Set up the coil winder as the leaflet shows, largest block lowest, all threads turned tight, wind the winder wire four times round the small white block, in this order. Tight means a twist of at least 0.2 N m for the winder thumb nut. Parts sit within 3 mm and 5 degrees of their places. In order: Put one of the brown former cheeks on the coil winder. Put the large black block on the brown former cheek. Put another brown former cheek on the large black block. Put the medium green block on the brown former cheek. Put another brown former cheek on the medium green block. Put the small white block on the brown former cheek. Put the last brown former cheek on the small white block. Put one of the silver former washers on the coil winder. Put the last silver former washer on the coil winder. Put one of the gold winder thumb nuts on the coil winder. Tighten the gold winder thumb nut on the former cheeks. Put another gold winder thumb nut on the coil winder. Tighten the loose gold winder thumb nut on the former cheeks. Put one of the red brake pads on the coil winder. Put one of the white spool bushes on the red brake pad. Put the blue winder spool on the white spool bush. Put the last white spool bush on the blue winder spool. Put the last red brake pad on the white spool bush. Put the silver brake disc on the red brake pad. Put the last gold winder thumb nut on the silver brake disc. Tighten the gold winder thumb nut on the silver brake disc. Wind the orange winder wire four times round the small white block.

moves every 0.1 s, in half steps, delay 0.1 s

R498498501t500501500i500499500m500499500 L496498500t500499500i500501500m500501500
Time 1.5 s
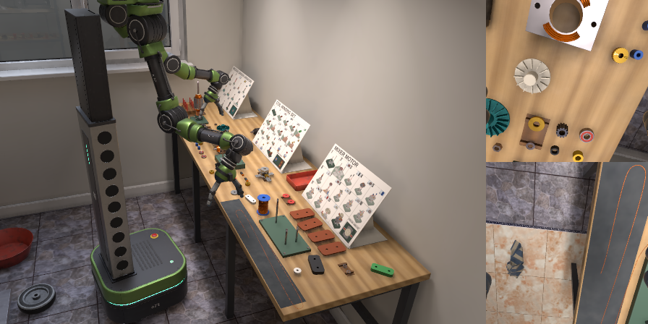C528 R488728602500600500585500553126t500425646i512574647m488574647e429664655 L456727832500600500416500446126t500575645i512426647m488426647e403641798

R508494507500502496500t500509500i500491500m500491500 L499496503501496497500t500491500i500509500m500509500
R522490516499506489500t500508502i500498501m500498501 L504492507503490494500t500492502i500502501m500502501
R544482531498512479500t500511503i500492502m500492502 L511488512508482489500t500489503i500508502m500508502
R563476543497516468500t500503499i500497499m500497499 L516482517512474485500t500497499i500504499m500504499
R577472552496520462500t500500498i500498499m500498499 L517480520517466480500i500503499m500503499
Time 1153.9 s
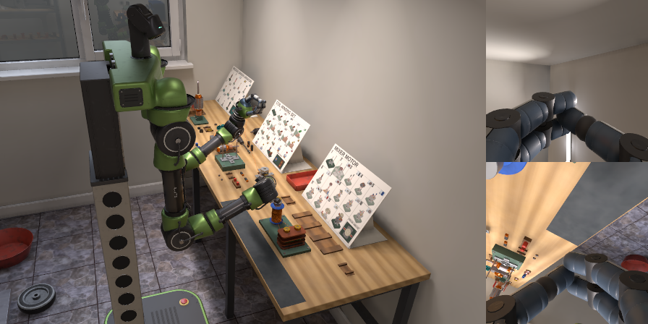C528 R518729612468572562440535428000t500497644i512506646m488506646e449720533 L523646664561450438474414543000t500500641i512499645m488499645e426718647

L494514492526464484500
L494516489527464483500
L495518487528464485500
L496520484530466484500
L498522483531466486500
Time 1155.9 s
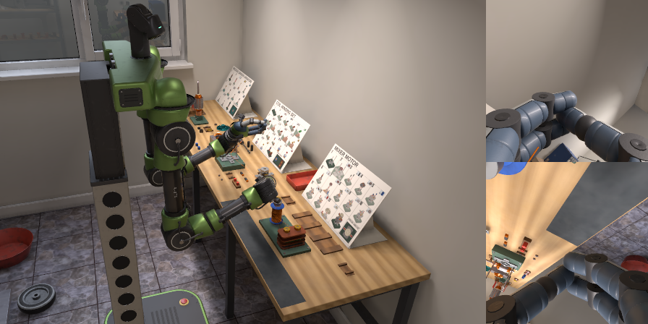C528 R518729612468572562440535428000t500497644i512506646m488506646e449720533 L526664648586458471449430450000t500500642i512499645m488499645e411720637

L503526467506494499500
L501520472504496500500
L500512482
hold
hold
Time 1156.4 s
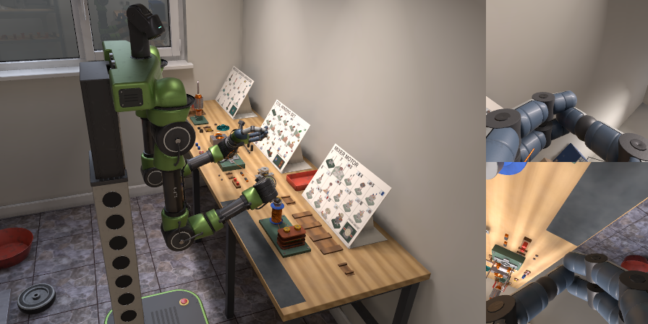C528 R518729612468572562440535428000t500497644i512506646m488506646e449720534 L527669642587459473451432445000t500500642i512499645m488499645e408720636

hold
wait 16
R494500510501500502500 L496496505498500501500
R488500520504500503500 L493494508
R481502533505502504500 L490490516497500504500
R477502542507502505500 L489488522497500504500
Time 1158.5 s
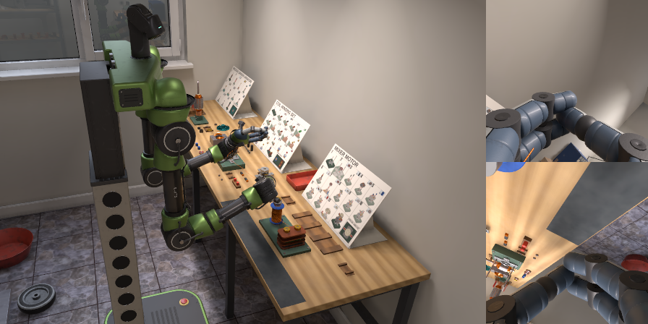C528 R518729613467571562440535428000t500497644i512506646m488506646e449720534 L527669642587459473451432446000t500500642i512499645m488499645e408720636

R475504547508504507500 L486488525496500505500
R476504549509504509500 L488488529496500505500
R475506547509504509500 L489488531496500505500
R473508548509504509500 L491488534495500503500
R472510546509504509500 L491490539496500505500
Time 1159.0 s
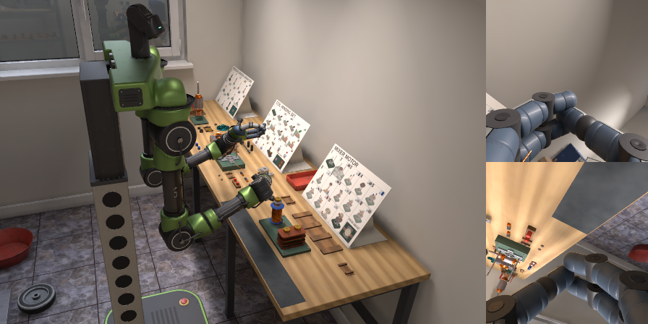C528 R513730623465566566436535431000t500497644i512506646m488506646e448720533 L525667648588461474453429447000t500500642i512499645m488499645e408720635

R472512546510504511500 L493492542494500505500
R471516544512504514500 L495492546493500508500
R471518544513504516500 L497496551491500509500
R470522543512504519500 L502500555489500510500
R471524540512506519500 L506506558490500512500
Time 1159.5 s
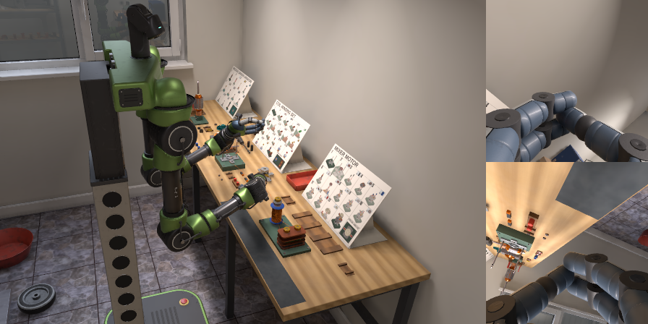C528 R508732632462558572432535435000t500497644i512506646m488506646e447720532 L524666656590464475456425451000t500500642i512499645m488499645e410720636

R472530537513506520500t500503500 L510512562489498513500
R472534533511506521500t500510496i500492497m500493497 L516518564489498513500i500514492
R473538530510506524500t500518490i500486493m500486493 L522528568485496515500t500490495i500510495m500510495
R475542526509506525500t500520487i500483491m500483491 L526534570486496516500t500496498i500505498m500505498
R478546523508506523500 L528540575484496517500t500503501i500499500m500499500
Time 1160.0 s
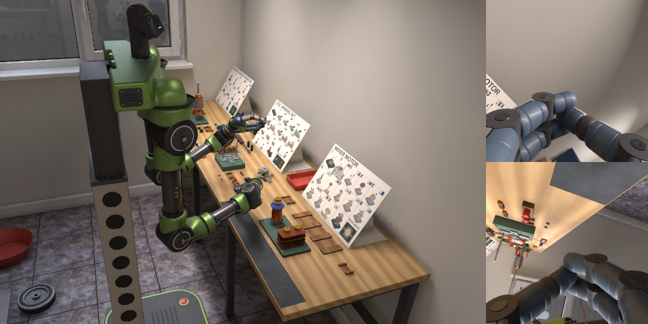C528 R502738640457546577425529441000t500500644i512505646m488506646e447720531 L527669669593471478464418457000t500500642i512499645m488499645e414720639

R481546519504506520500t500517489 L530544579485494519500t500504502i500498501m500498501
R483544516502506517500t500516490 L528542575487494518500t500503501i500499500m500499500
R488536511501506515500 L525538566490494515500
R493524504 L516524544492496511500t500502501
hold
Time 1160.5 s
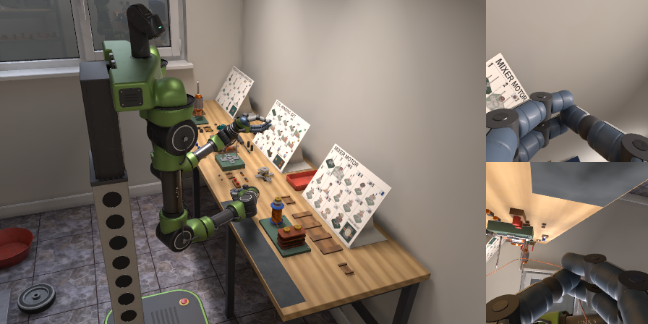C528 R499747644454537581419520445000t500502642i512504645m488504645e447720531 L533677685597480483475410464000t500503643i512497646m488497646e420719644

Li500499500
Lt500502501
Lm500499500
Lt500503500
hold
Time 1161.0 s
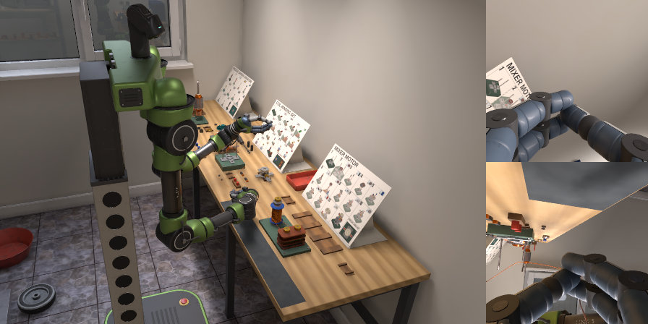C528 R498749645454536581418518446000t500502642i512504645m488504645e447720531 L534679688597483485478409466000t500503643i512496646m488496646e421719645

hold
hold
Lt500502501
L498498496
hold
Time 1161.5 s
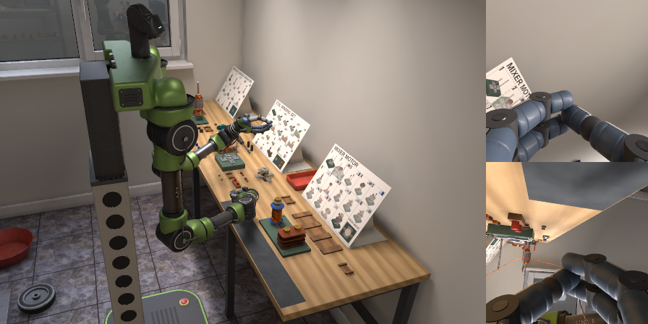C528 R498749645454536581418518445000t500502642i512504645m488504645e447720531 L534679688597483485478409466000t500504642i512497646m488496646e421719645

hold
hold
hold
hold
hold
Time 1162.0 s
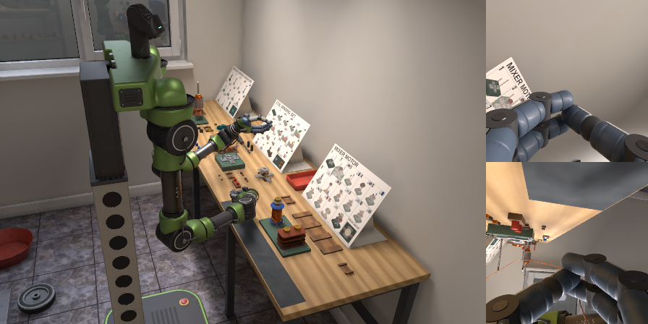C528 R498749645454536581418518445000t500502642i512504645m488504645e447720531 L534679688597483485478409466000t500504642i512496646m488496646e421719645

hold
hold
hold
hold
Lt500501501
Lm500501500
hold
hold
hold
hold
hold
hold
hold
Li500501500
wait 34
Lt500500501
hold
hold
hold
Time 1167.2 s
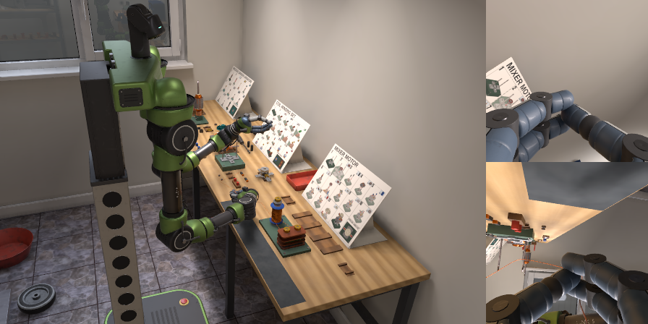C528 R498749645454536581418518445000t500502642i512504645m488504645e447720531 L534679688597483485478409466000t500504643i512497646m488496646e421719645

hold
Lt500501500
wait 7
R500500500502508495500 L487488505496508500500
R500498500504516491500 L474476511491516500500
R501496502506526486500 L459462521485526501500
R503492501509532482500 L448452530481532503500
R507486501507532478500 L442444532480538504500
R512478501506526477500 L442440535477540503500
